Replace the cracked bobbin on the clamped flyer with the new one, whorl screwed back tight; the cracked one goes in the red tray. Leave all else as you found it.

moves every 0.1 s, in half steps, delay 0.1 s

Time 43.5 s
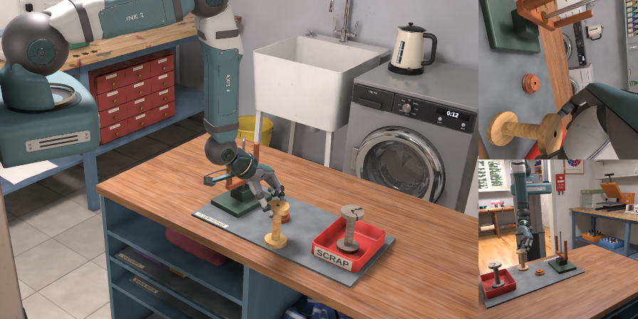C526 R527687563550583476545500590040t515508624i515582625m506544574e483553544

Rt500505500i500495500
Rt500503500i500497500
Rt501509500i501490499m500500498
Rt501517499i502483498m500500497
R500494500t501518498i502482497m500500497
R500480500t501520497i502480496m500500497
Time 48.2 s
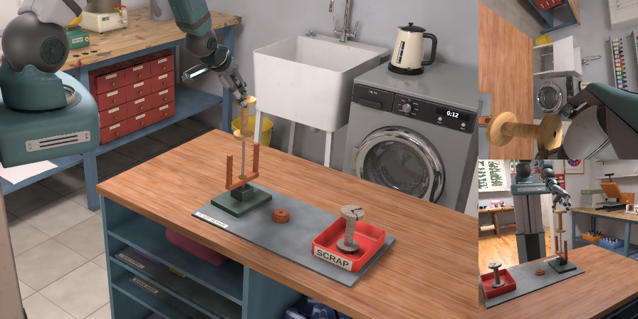C526 R506635613555583496508500600034t515512624i515578625m506545563e449513553

hold
hold
hold
R496502500
R493504501500498500500
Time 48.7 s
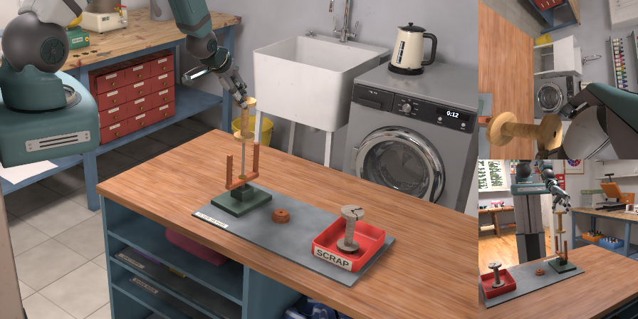C526 R506635613555583496508500600034t515512624i515578625m506545563e449513553

R490506501
R493506501
R495504502t502520498i501481497
R498504504
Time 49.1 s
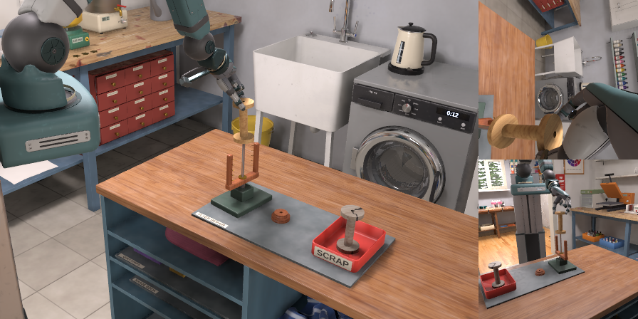C526 R504637613555583496507500600034t515512624i515578625m506545563e449513554

R500504500
R500504496
hold
R499504502
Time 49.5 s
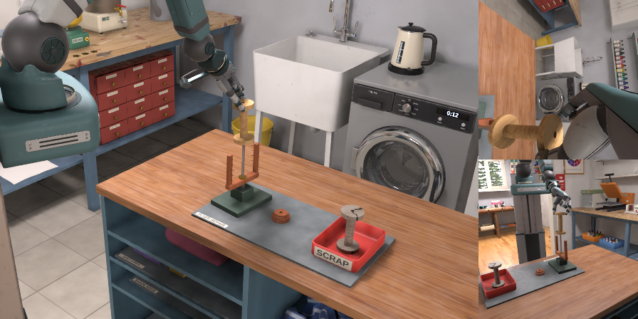C526 R504637613555583496507500600034t515512625i514578625m506545563e449514554

R499506502
R499506502
R500506500500500500500
hold
hold
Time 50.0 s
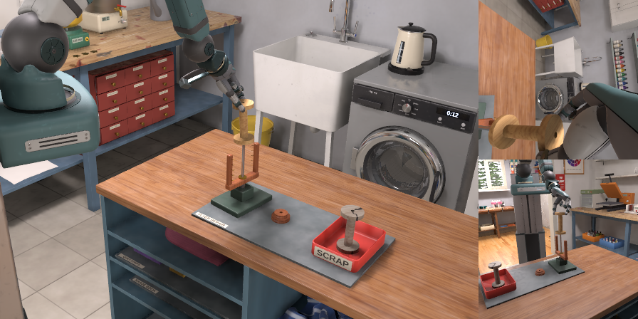C526 R504637613555583496507500600034t514512625i514578625m506545563e449514554

hold
R499500502
R499496502
R500492500
R500490500
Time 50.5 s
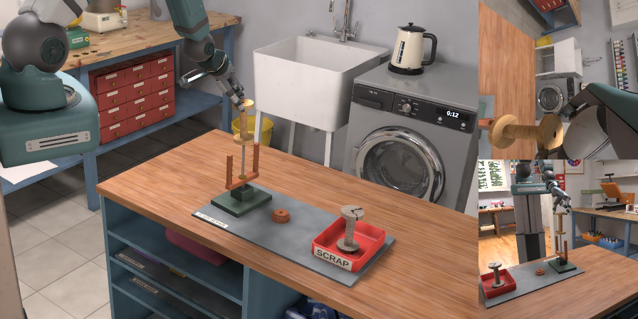C526 R504637613555583496507500600034t516512625i514578625m506545563e449513553

hold
hold
hold
R504500500
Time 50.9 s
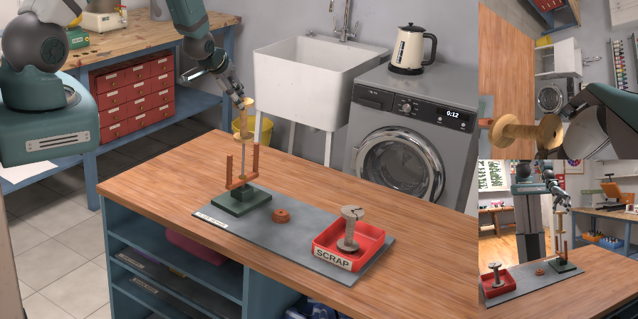C526 R504636613555583496507500600034t516512625i514578625m506545563e449513553

R509500500
R512502499500502500500t501520497
R512502499
R510502499
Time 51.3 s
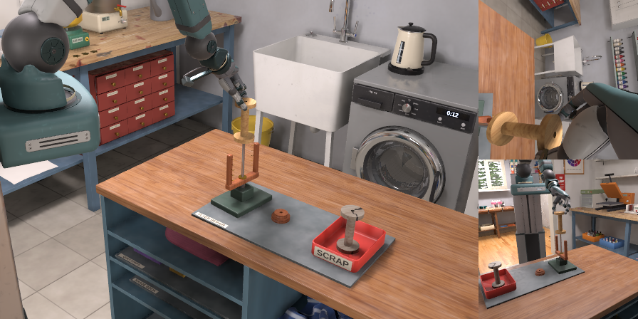C526 R506636613555583495508501600034t516512625i514578625m506545563e450514553

R509502500503502499500
R506502501
R503504504500500500500
R500504500
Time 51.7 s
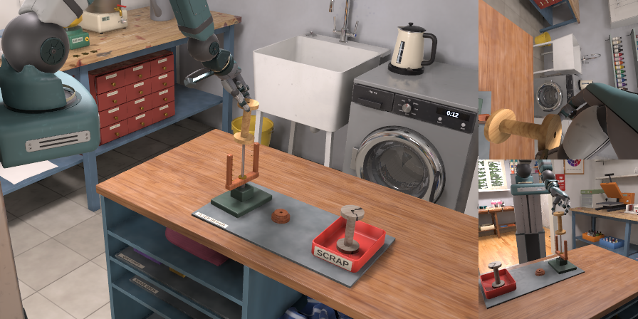C526 R508637613555583495508500600034t515512625i515578625m506545563e450514554

R500502496
R499502497
R499504502t500519497i503480496
R499506502
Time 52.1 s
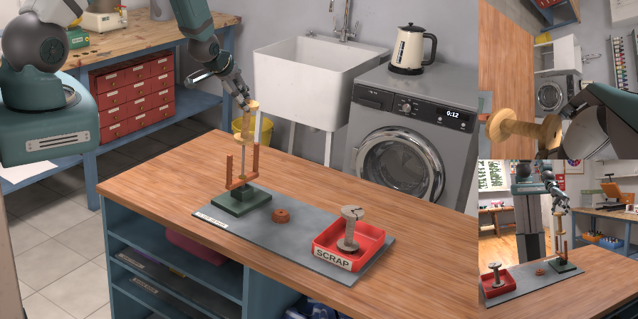C526 R507637613555583495508500600034t515513625i514578625m506545563e451515554

R500506500
R500506500
hold
hold
R499500497
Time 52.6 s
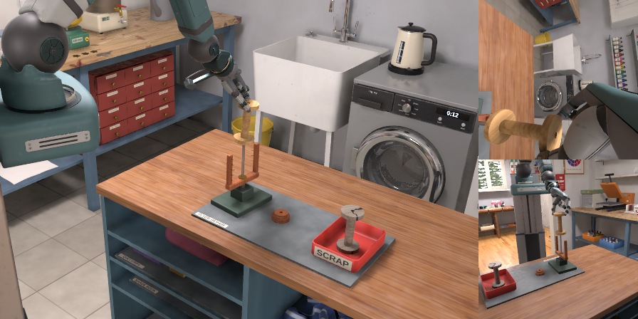C526 R507637613556583496508500600034t513512624i515578625m506545563e451515554

R499496497t503520497
R501490498
R500490500
R500492500
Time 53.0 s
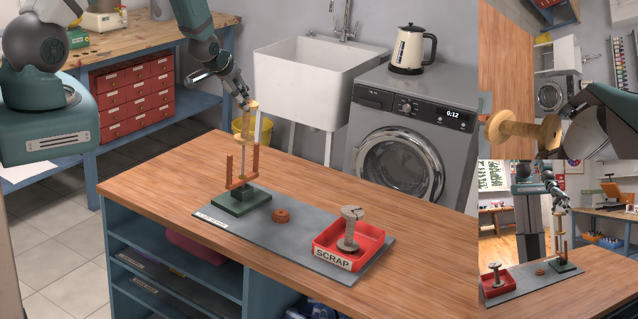C526 R507636613555583495508500600034t515512624i516578625m506545563e450514553

hold
hold
hold
R496500500
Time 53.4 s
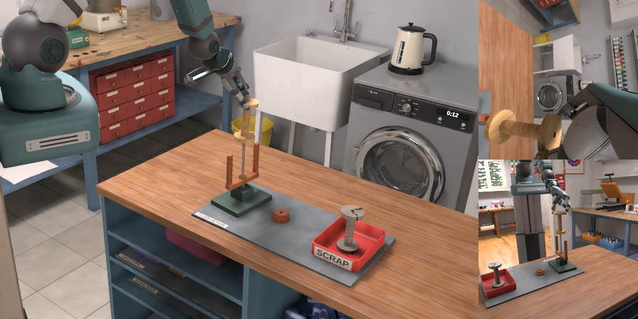C526 R507636613555583495508500600034t515512624i516578625m506545563e450514553

R491502500
R489502499500498500500
R489502499
R488502501500498500500
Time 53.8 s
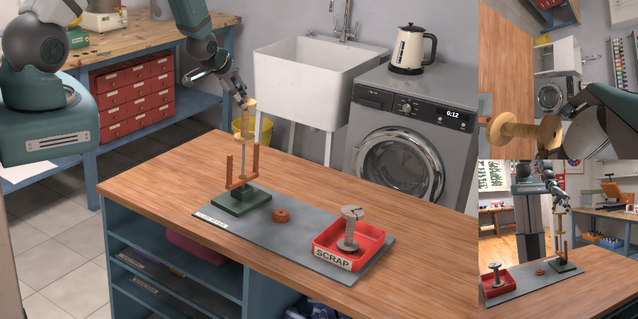C526 R505636613555583496507500600034t515512624i516578625m506545563e449513553

R488502501
R493502501
R499504502
R500504500
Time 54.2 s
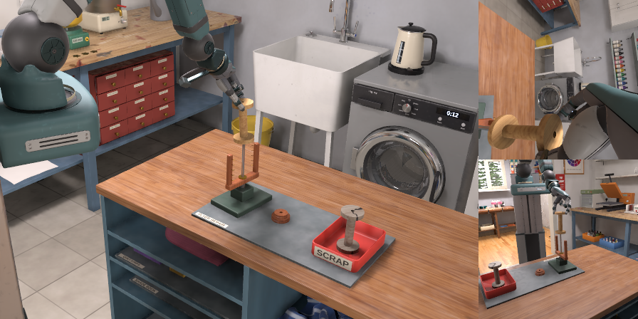C526 R504637613555583496507500600034t515512624i516578625m506545563e449514554

R500504496
hold
R500502500
R499504502
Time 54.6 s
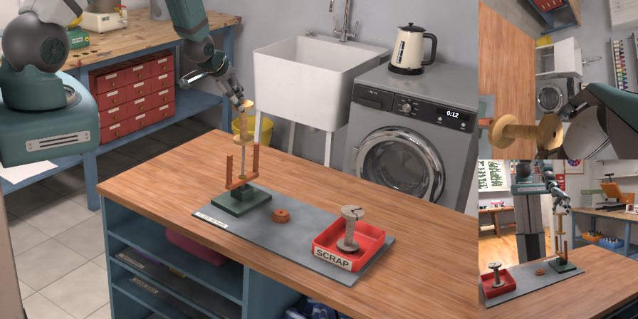C526 R504638613555583496507500600034t515512624i516578625m506545563e449514554

hold
R500502500
hold
hold
hold
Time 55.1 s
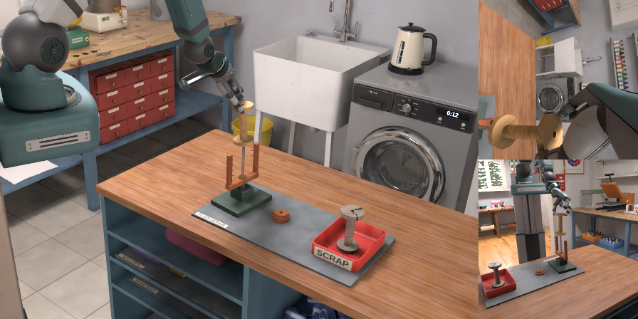C526 R504638613555583496507500600034t515512624i516578625m506545563e449514554

R504508500
R509518500
R509530500
R507540499
R503550499
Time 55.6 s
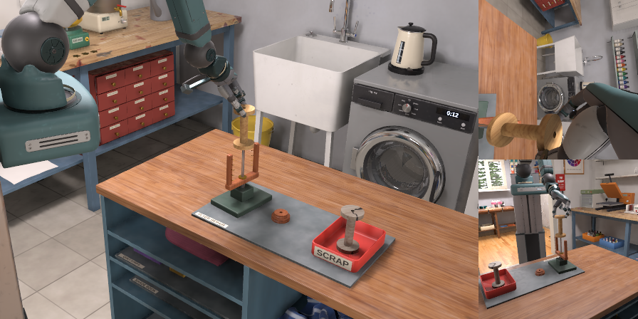C526 R505643613555583496507500600034t515512624i516578625m506545563e452519557

R500556500
R500560500500500500500
R500560500
R498554499
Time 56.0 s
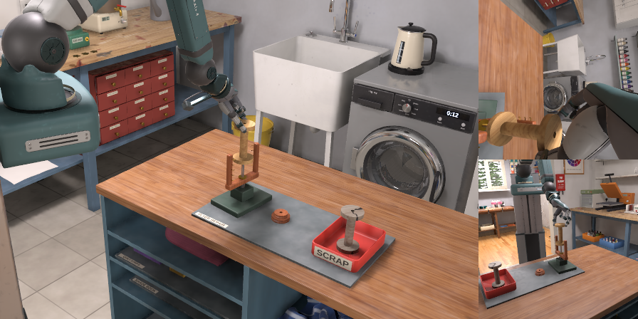C526 R506655613555583496507500600034t515512624i516578625m506545563e457529562

R498546499
R498534499
R500522500
R500510500
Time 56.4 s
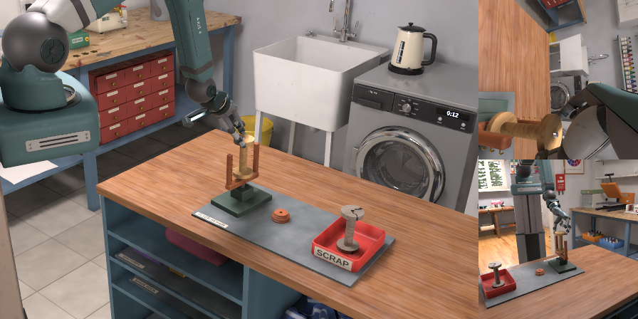C526 R506664613555583496507500600034t515512624i516578625m506545563e459535564

hold
hold
Rt502515498i501486498
Rt500505500i500495500
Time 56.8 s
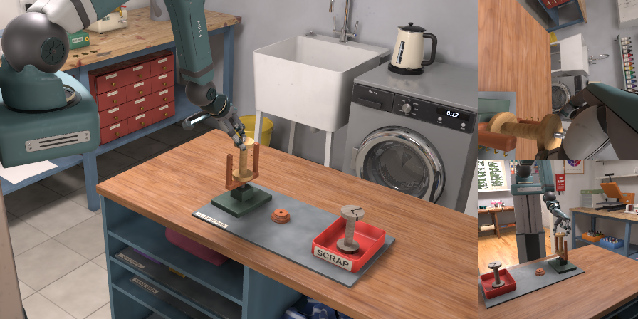C526 R506665613555583496507500600034t515512624i516578625m506545563e459536565

R500500500t500499500i500501500
Rt499497500i500503500
Rt500495500i501505500
Rt500491500i500511500m500499505
Rt500494500i500509500m500498507
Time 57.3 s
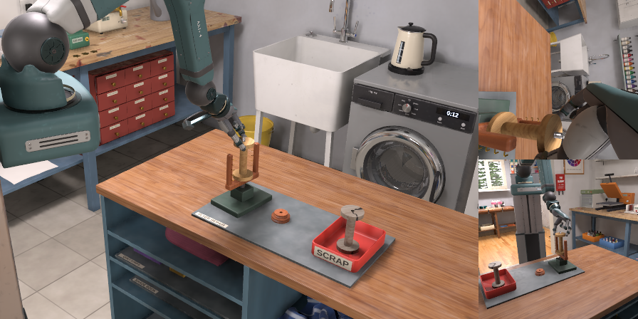C526 R506665613555583496507500600041t515508624i516582626m506545563e459536565

Rt500498500i500505500m500499509
Rm500500506
Rm500501504
hold
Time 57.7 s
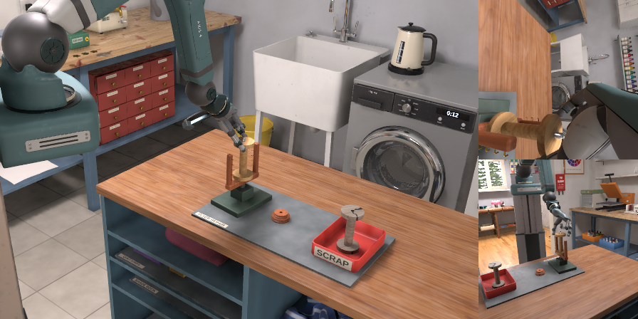C526 R506665613555583496507500600048t515504624i516590626m506543572e459536565

hold
R500496500m500500501
R500486500
R500472500
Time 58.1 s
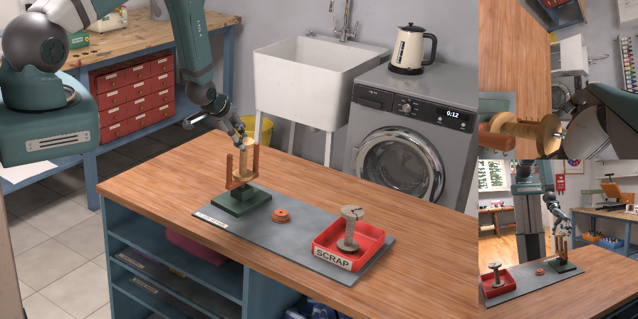C526 R506664613556583496507500600048t515504624i516590626m506544574e459535564

R501458498
R507452495500502500500
R520464484500506500500
R535482473500510500500
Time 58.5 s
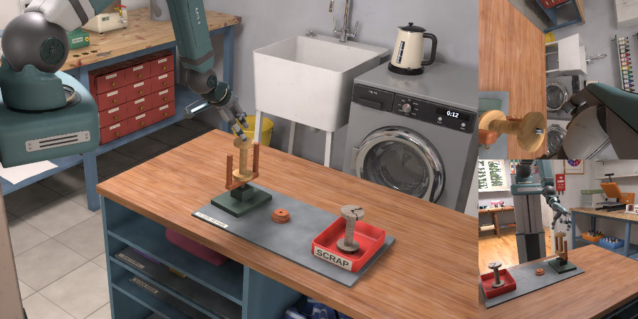C526 R507655612555583495509500600048t515504624i516590626m506544574e457528561

R554494459500514500500
R570498449500516500500
R580506441500518500500
R579516438500520500500
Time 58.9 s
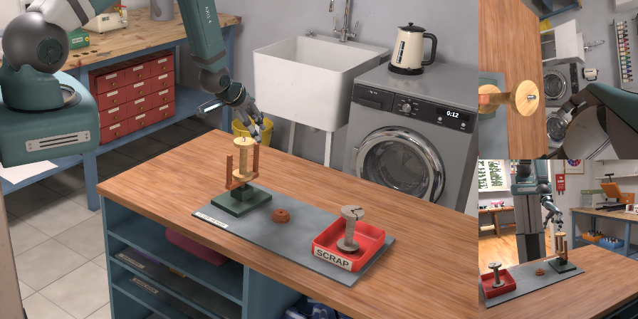C526 R521655601554583489520500598048t515504624i516590626m506544574e463528555

R568536446500516500500
R551558459500512500500
R532582474
R517598486500504500500
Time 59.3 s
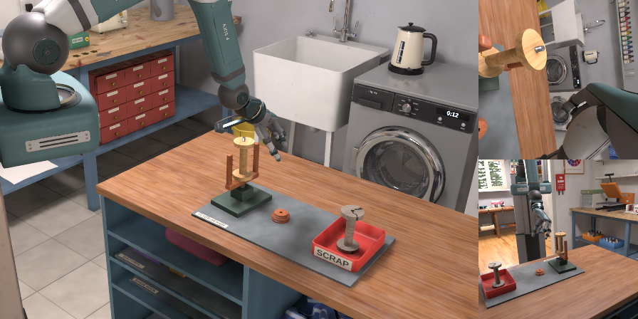C526 R532667593553583484530500596048t515504624i516590626m506544574e472539553

R506606494
R501604498501500498500
R497592501
R497578501
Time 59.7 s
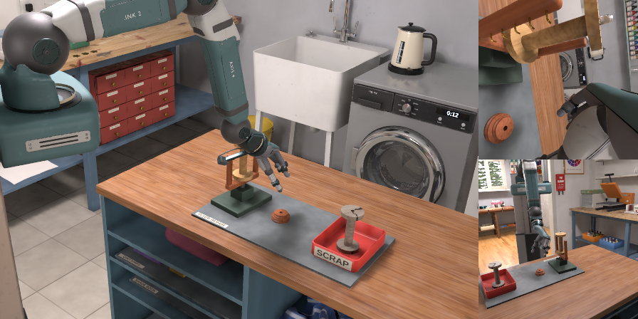C526 R533689592553583483530500595048t515504624i516590626m506544574e477559555

R497556501
R497536501
R499518502
hold
